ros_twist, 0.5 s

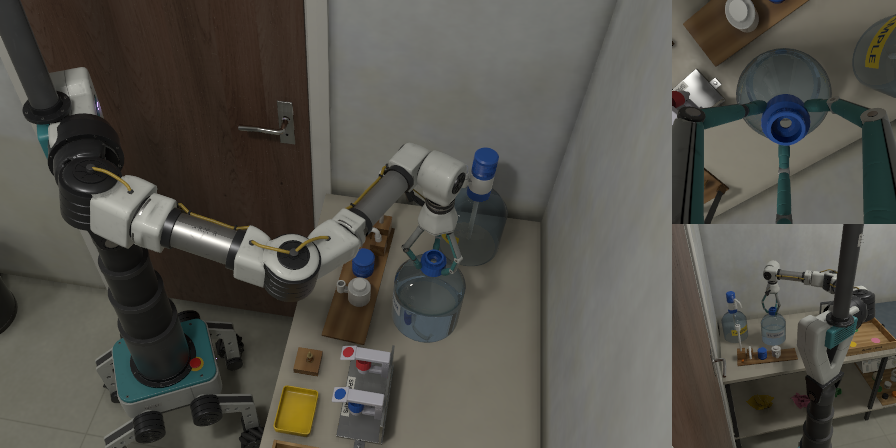R 688 -305 229, 2 0 -100, 100 -7 2, 53, tips 0 -30 199, 28 18 199, -30 18 199. Base. Camera 191 -1153 1531, 19 61 -77, 95 -31 -1

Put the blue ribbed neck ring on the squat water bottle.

twist: {linear: {x: 0.006, y: 0.003, z: -0.001}, angular: {x: 0.00, y: 0.00, z: -2.09}}
gripper: {position: 0.038}
thumb: {thumb_x: 0.000, thumb_y: 0.000, thumb_z: 0.000}
index: {index_x: 0.000, index_y: 0.000, index_z: 0.000}
middle: {middle_x: 0.000, middle_y: 0.000, middle_z: 0.000}
cmd_vel: {linear: {x: 0.000, y: 0.000}, angular: {z: 0.000}}
